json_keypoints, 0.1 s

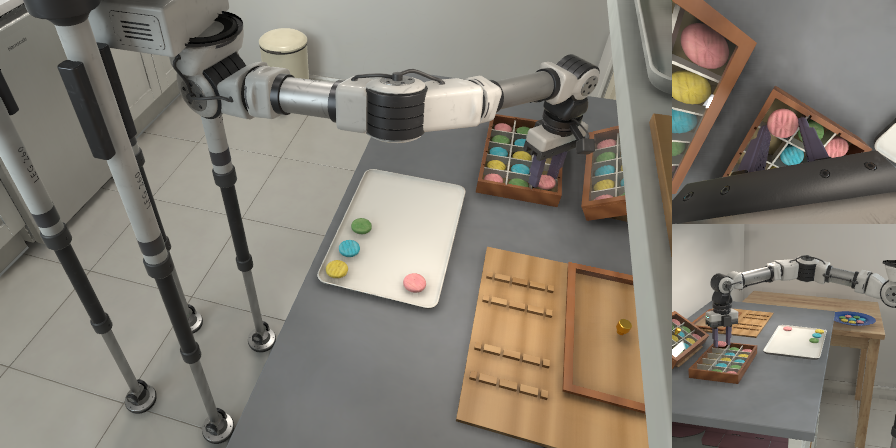R 860 178 44, 1 0 -100, -70 -71 0, 40. Base. Camera 738 -783 758, -24 68 -69, 95 31 -2
{"arm": {"points": [859.7, 178.7, 164.1, 881.4, 199.5, 44.1, 839.4, 157.2, 44.0]}, "base": [0.0, 0.0, 0.000]}

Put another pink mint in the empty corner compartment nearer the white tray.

{"arm": {"points": [859.7, 178.8, 159.4, 886.7, 205.0, 39.5, 834.1, 151.9, 39.3]}}
